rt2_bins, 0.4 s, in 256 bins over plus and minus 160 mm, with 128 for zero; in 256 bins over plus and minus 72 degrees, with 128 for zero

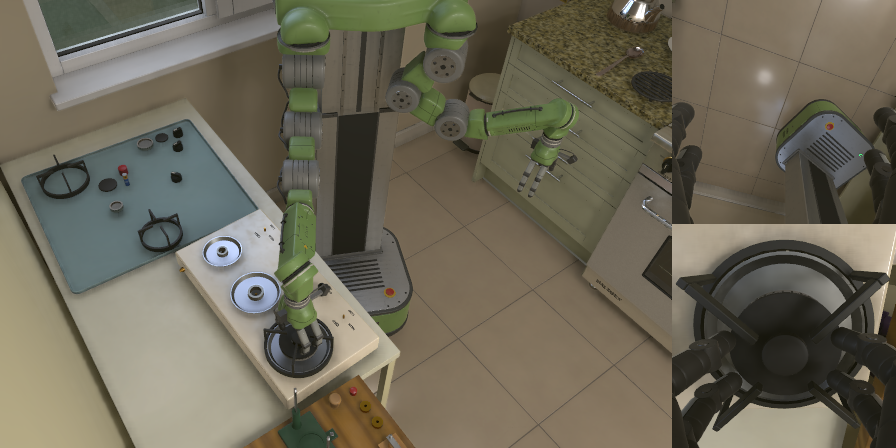R 674 -303 928, 1 0 -100, 88 47 1, 69, tips 18 -43 146, 18 43 147, -18 42 147, -18 -42 146. L 228 516 910, 0 0 -100, 66 -75 0, 126, tips 18 74 147, 18 -74 147, -18 -74 147, -18 74 147. Base. Camera 1455 -396 2235, -64 14 -75, 18 98 3

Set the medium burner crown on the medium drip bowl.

0 128 128 136 128 128 128 117 128 130 128 128 126 128 128 127 128 128 130 128 128 128 128 128 128 128 0 128 128 128 128 128 128 128 128 128 128 128 128 128 128 128
